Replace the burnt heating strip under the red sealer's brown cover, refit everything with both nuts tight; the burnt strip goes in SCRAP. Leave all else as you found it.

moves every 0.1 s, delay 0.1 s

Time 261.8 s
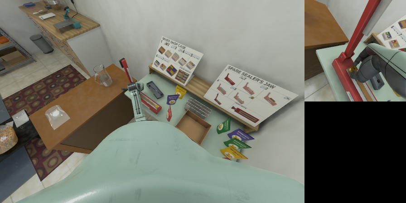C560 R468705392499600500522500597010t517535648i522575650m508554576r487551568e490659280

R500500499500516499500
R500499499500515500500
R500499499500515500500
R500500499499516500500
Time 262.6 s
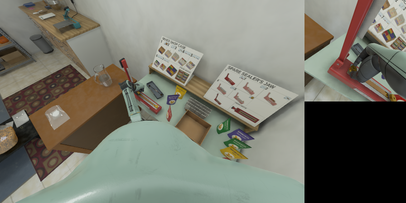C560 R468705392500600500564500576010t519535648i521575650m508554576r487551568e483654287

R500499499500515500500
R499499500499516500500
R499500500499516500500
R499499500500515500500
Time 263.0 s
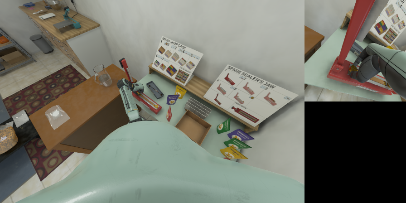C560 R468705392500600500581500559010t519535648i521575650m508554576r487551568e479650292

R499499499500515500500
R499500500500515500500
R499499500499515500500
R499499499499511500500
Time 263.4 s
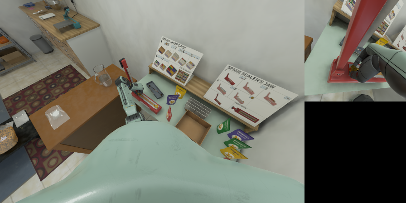C560 R468705392500600501592500538010t519535648i521575650m508554576r487551568e476645298

R499499500500505500500
hold
hold
Rt504518495i503482494
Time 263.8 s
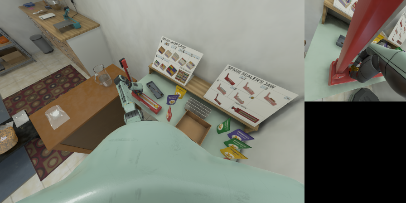C560 R468705392500600500595500531010t519535648i521575650m508554576r487551568e475644299

Rt501506499i501494499
Rt500499500i500501500
hold
R500500500t500499500
Rt500499500i500499500
Rt500497500i499501500
Rt501494500i499507499m500499503r500499503
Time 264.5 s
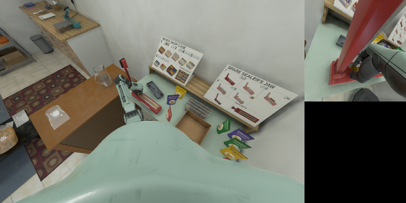C560 R467704392500600500595500532014t518533648i520578651m508554576r487551568e475644300

Rt501492500i499511499m500497505r500499506
Ri499508499m500499509r500499506
Rt500497500i500503500m500500507r500499507
Rm500501507r500499506
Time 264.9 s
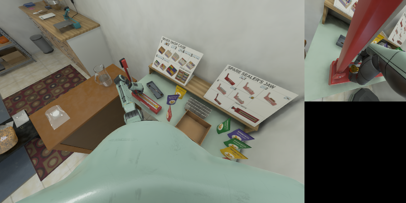C560 R467705392500600500595500532026t519525648i519588650m508552585r487549575e475644300

Rm500500503
Rm500500503r500499502
hold
hold
R500500500500484500500
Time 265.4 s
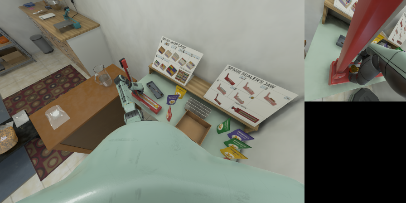C560 R468705392500600500595500532026t519525648i520588650m508552589r487548579e475644300

R500500500500468500500
R501500499500463500500
R501499499500463500500
R500500500501463500500
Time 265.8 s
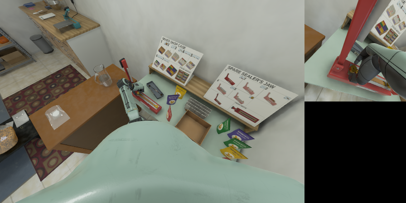C560 R467704392500600499566500575026t519525648i520588650m508552589r487548579e482654288

R500501500501465501500
R500501500500467501500
R500500500501469501500
R501500500501476501500
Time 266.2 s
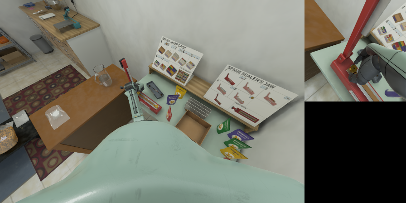C560 R467705392500600499521500598026t519525648i520588650m508552589r487548579e490659280

R501500500501484501500
R501501501500491500500
R501501500500497500500
hold
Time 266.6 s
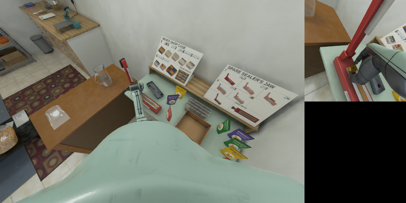C560 R468705392500600500505500600026t519525648i520588650m508552589r487548579e492659279

hold
R499499500
Rt500504500i500496500
hold
Rt500504500i500496500
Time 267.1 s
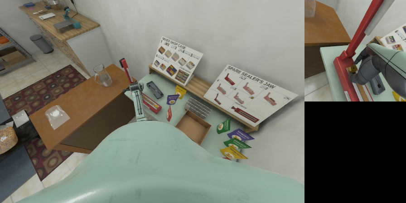C560 R468705392500600500505500600023t519527648i520586650m508552589r487548579e492659279

Rt500503500i500496500
Rt500503500i500496500
Rt500503500i500496500
Rt500503500i500496500
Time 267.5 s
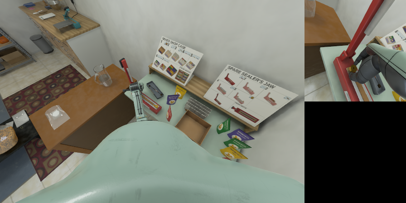C560 R468705392500600500505500600017t519531648i520581650m508552589r487548579e492659279

Rt500503500i501496500
Rt500504500i501495500
Rt500504500i500501500
Rt500499500i500499500
Rt500508498i501489497m500500498r500500499
Rt502518495i503480494m500499496r500500496
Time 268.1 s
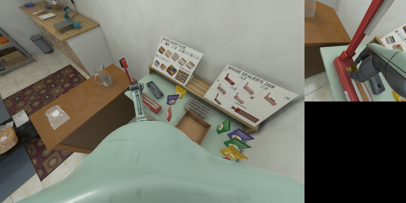C560 R468705392500600500505500600011t520534648i521578650m508552589r487548579e492659279

Rt502524492i504475491
Rm500500496r500500496
R499499500t502524492i504476491m500500496r500500497
Rm500500496r500500497
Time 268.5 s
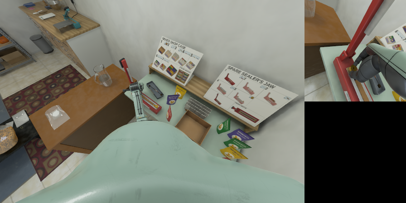C560 R468705392500600500505500600009t520536648i521576650m508552584r487548574e492659279

Rm500500496r500501497
hold
R500499500500501500500t503526491i505473490m500500496r500501497
R500499500500504500500t503529490i505471489m500501497r500501497
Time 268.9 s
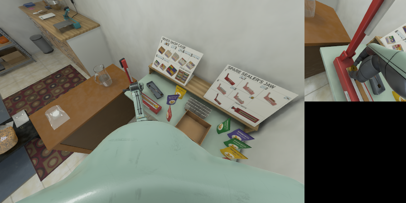C560 R468705392500600500506500600009t519536648i521576650m509552579r487549570e492659279

R500499500500508500500i505470488
R500499500500510500500t503529489m500502498r500501498
R500499499500511500500r500502499
R501499499500511500500t505530489
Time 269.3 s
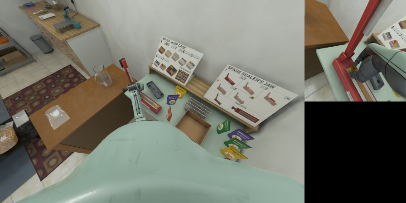C560 R468705392500600500520500598009t517536648i521576650m509554576r487551568e490659279

R501499499500511500500
R501499499500511500500
R501499499500511499500t508529489
R500499500499511499500
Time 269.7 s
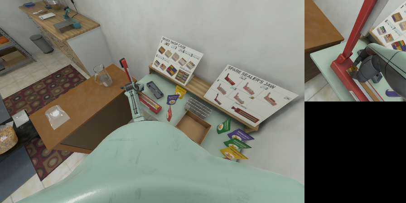C560 R468705392500600501537500593009t517536648i522576650m509554576r487552567e488658281

R500499500499510500500
R500499499500510500500
R500499499500511500500
R500499500500511500500
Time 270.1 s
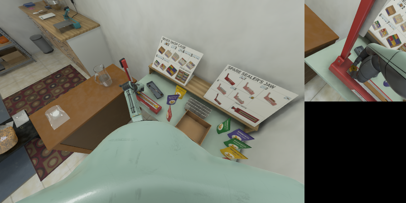C560 R468705392500600500551500586009t518536648i522576650m509554576r487552567e486657283

R500499500500511500500
R500499500500511500500
R500499500499511500500t508530489
R500499500499510500500
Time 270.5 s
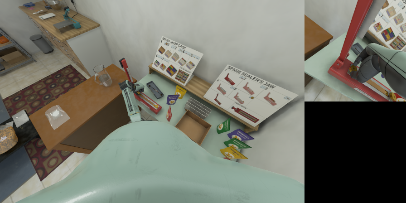C560 R468705392499600500565500576009t517536648i522575650m509554576r487552567e483655286

R500499500500510499500
hold
R500499500500502500500
hold
